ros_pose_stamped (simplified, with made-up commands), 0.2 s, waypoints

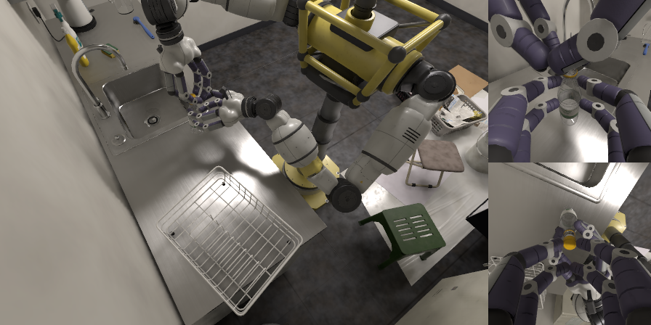R 681 -255 251, -6 21 -97, -97 -25 0, 26, tips 30 -25 234, 29 26 234, -29 12 229, -29 -12 229. L 681 -273 146, 53 -77 -36, -83 -56 0, 30, tips 30 27 234, 29 -28 234, -29 -35 234, -29 35 234. Camera 1032 468 1024, -33 -40 -86, -76 64 0
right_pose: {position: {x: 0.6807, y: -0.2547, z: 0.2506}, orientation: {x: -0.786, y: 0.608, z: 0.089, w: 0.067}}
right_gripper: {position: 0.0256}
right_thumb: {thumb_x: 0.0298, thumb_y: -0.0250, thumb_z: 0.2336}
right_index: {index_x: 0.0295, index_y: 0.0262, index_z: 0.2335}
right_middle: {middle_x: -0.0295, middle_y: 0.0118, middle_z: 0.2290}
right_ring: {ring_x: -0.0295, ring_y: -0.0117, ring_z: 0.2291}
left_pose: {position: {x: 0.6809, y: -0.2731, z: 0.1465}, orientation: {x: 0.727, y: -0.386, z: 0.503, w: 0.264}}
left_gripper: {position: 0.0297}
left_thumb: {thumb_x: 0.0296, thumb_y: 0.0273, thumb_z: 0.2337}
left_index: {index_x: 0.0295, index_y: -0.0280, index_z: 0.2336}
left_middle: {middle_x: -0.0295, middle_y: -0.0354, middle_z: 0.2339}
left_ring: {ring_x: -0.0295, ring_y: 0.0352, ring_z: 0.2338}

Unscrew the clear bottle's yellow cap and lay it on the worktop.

right_pose: {position: {x: 0.6805, y: -0.2550, z: 0.2511}, orientation: {x: -0.784, y: 0.611, z: 0.089, w: 0.067}}
right_gripper: {position: 0.0107}
right_thumb: {thumb_x: 0.0296, thumb_y: -0.0139, thumb_z: 0.2297}
right_index: {index_x: 0.0295, index_y: 0.0108, index_z: 0.2282}
right_middle: {middle_x: -0.0295, middle_y: 0.0107, middle_z: 0.2281}
right_ring: {ring_x: -0.0295, ring_y: -0.0099, ring_z: 0.2284}
left_pose: {position: {x: 0.6810, y: -0.2729, z: 0.1461}, orientation: {x: 0.727, y: -0.386, z: 0.503, w: 0.264}}
left_gripper: {position: 0.0145}
left_thumb: {thumb_x: 0.0295, thumb_y: 0.0169, thumb_z: 0.2296}
left_index: {index_x: 0.0305, index_y: -0.0120, index_z: 0.2275}
left_middle: {middle_x: -0.0285, middle_y: -0.0224, middle_z: 0.2299}
left_ring: {ring_x: -0.0285, ring_y: 0.0222, ring_z: 0.2298}
